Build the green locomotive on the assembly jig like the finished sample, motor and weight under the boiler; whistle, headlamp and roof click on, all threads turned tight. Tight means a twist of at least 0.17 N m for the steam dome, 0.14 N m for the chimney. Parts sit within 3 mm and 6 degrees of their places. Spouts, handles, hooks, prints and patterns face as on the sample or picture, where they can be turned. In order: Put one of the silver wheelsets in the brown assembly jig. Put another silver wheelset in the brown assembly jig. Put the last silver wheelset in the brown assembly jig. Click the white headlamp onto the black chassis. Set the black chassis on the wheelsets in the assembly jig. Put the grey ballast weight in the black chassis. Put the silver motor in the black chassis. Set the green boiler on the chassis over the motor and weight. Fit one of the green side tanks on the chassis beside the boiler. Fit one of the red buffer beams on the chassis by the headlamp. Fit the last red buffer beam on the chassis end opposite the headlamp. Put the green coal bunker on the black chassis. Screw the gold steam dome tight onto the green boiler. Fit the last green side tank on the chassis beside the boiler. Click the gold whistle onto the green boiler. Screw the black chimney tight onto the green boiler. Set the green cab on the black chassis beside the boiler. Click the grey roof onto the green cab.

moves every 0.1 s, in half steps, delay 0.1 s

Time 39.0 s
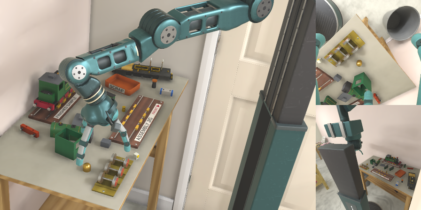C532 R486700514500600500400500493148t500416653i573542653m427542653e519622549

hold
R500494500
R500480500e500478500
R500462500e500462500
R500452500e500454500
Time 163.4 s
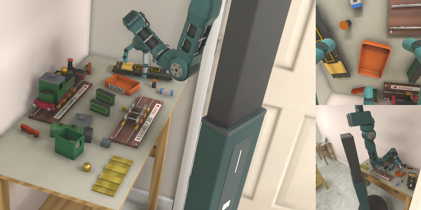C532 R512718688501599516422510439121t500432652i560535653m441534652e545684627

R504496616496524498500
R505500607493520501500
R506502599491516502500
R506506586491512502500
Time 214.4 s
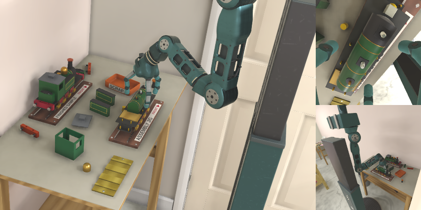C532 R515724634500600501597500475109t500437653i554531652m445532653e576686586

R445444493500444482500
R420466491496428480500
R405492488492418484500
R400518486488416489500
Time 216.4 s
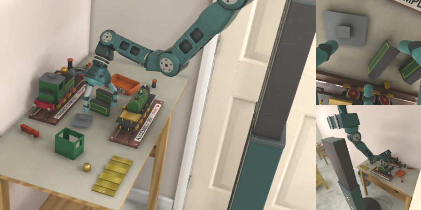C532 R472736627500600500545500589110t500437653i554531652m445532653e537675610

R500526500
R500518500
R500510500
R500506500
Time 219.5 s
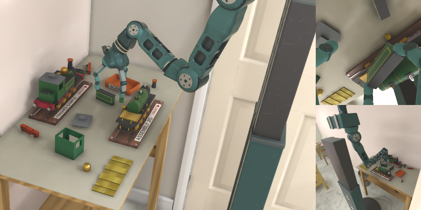C532 R490719633502600493600497494099t500436653i547527653m452528653e557683600

R539482504510544502500
R528504500510526500500
R517524499506512498500
R507530499503504497500
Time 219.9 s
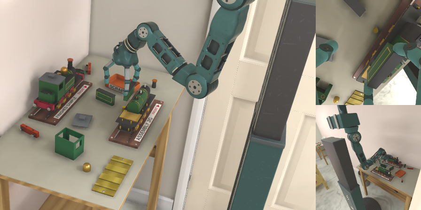C532 R497720634500600499596499471099t500436653i547527653m452528653e564685595

R501524502
R500516500
R500506500
hold
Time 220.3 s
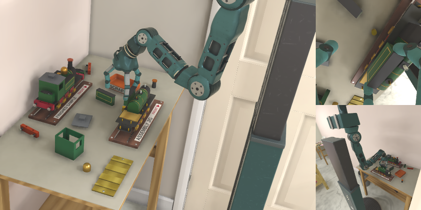C532 R497722634501600499596499471099t500436653i547527653m452528653e565685594

hold
R502500499
R503504497
R507508496502500499500
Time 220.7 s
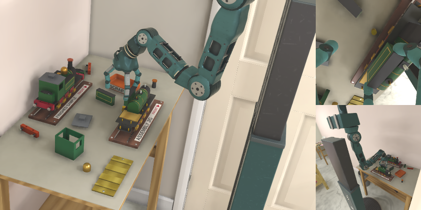C532 R497723634501600499596499471099t500436653i547527653m452528653e565685594

R506510498
R503510497
R502510499
R500510500
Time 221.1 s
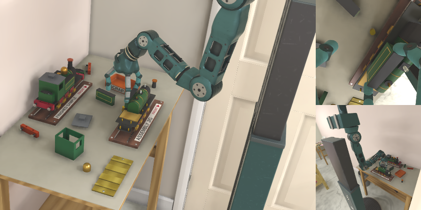C532 R498725633501600500596499471099t500436653i547527653m452528653e566685593

R500510500
R500512500
R500512500
R500512500
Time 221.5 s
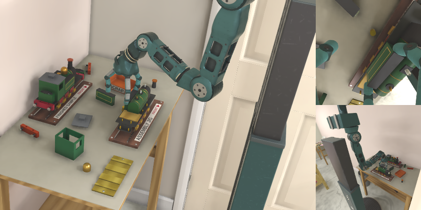C532 R498727633501600500596499471099t500436653i547527653m452528652e567685593

hold
R502508499
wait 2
Rt500498500i505503500m491505500
Ri508504500m486508499
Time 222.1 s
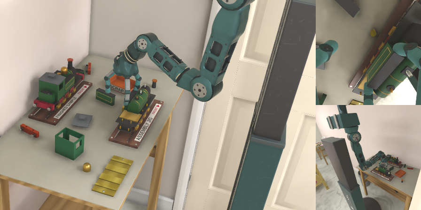C532 R497727634502600500596498471103t500436653i548528652m449529653e566685593

Ri510506500m484509498
Rm491505499
Ri504502500m501499501
Ri498499500m507496501
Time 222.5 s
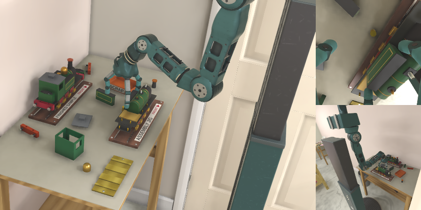C532 R497728633501600500596499471117t500435653i555532653m438536652e567686593

Ri493496500m507496501
Ri489494499
Ri494497500m504498501
Ri498499500m506497501
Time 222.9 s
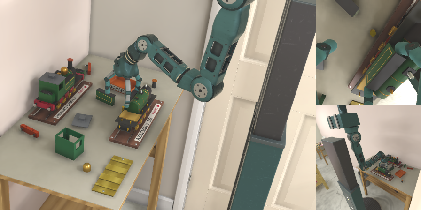C532 R498728633501600500596499471108t500434653i549528652m443533652e567686593

Ri500500501m508496501
Ri501500501m509495500
Ri502501501m505497500
Ri503502500m499501500
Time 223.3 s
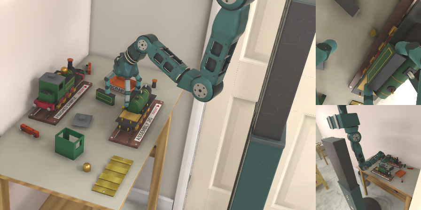C532 R498728633501600500596499471105t500434653i551530653m450529653e567686593

Ri501501500m494503501
Ri500500499m494504500
Rm495503500
hold
hold
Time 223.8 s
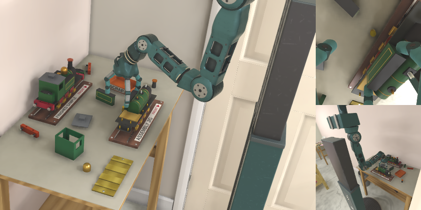C532 R498728633501600500596499471110t500434653i551530652m444533653e567686593

Rm498501499
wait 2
R500484500
R500464500497500500500
R494446502492500499500
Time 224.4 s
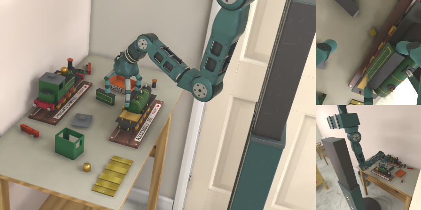C532 R498725633501600499596499471111t500435653i552530652m442534652e566685593

R491442505487498500500
R494458505497498500500
R502484499509498498500
R506506495510500500500
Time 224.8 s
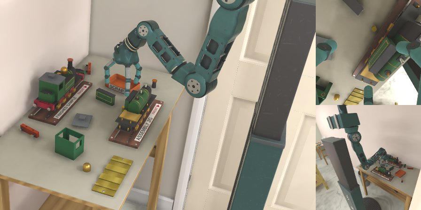C532 R497716634502600497596498472111t500435653i552530652m442534652e562685596

R507516496
R506512498
hold
hold
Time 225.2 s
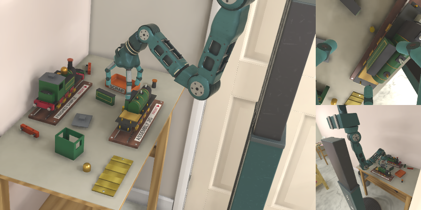C532 R498718633501600500596499472111t500435653i552530652m442534652e564685594

R498502501
hold
B502500494
B506500484
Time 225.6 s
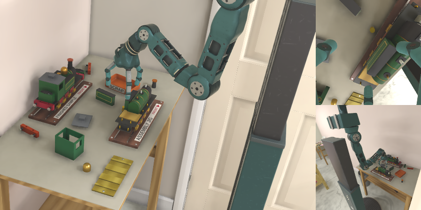C532 R498719634501600499596499472111t500435653i552530652m442534652e564685594

B512500471
R498502504500502500500 B517499459
B521499448
B524499440
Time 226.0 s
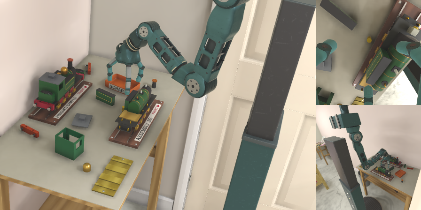C532 R498719646501600500592499461111t500435653i552530652m442534652e560685599

B527498433
B530498426
B532498421
R501500502 B533498420
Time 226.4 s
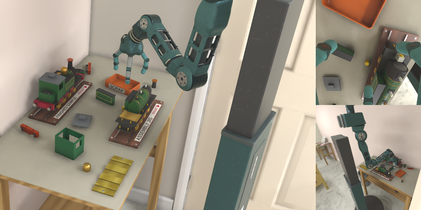C532 R501719668501600499582499443111t500435653i552530652m442534652e552685610

B533497417
B533497418
B532497422
B530498428
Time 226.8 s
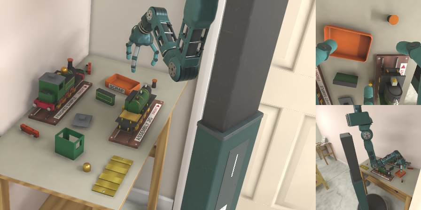C532 R511719692501600499566499425111t500435653i552530652m442534652e547685623

B527498434
B524498441
B520499450
B516499461
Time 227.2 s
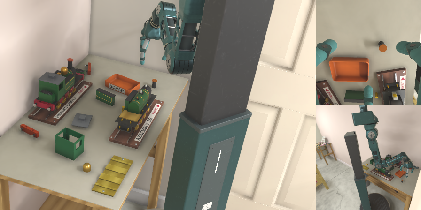C532 R522719708501600499552499415111t500435653i552530652m442534652e545685634

R499498498 B512499471
B507499482
hold
hold
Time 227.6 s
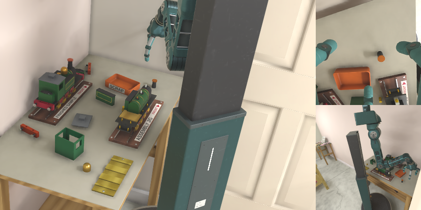C532 R525719713501600499547499412111t500435653i552530652m442534652e545685638

hold
R499500498
hold
hold
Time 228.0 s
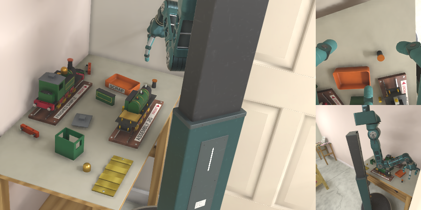C532 R525719712501600499547499412111t500435653i552530652m442534652e545685638

hold
hold
hold
R486502501500490500500t500506500i496498500m504498500
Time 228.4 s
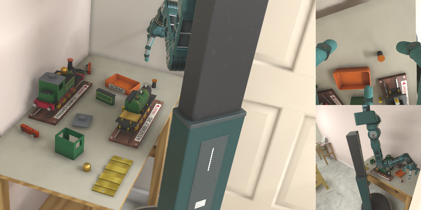C532 R525719713501600499547499412111t500435653i551530652m442534652e545685638

R468506503498478501500t500507500m509495500
R448510506497466503500m510494500
R437514508497458503500m505497500
R420516509498450504500m503498500
